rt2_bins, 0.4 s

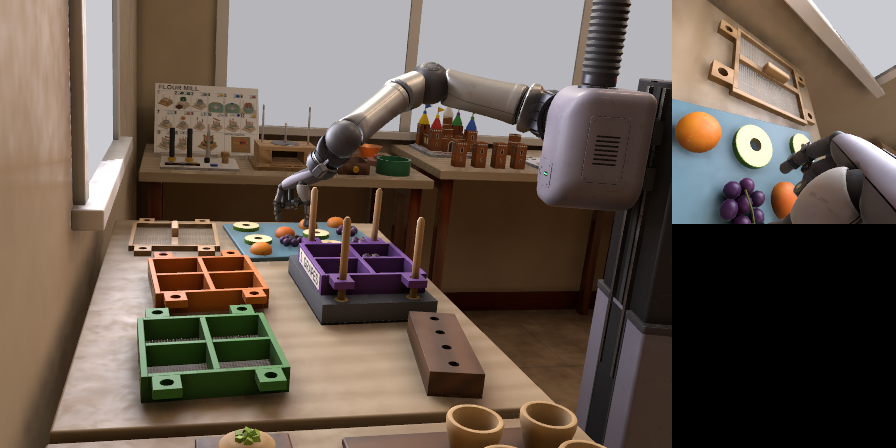R 601 -62 65, 0 0 -100, 91 -42 0, 36, tips 13 6 105, 12 73 106, 5 36 62, -8 34 55. Base. Camera 475 1317 420, 3 -97 -25, -100 -4 7

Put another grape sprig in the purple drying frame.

0 128 128 112 128 128 126 142 128 128 128 128 128 128 128 128 128 128 128 128 128 128 128
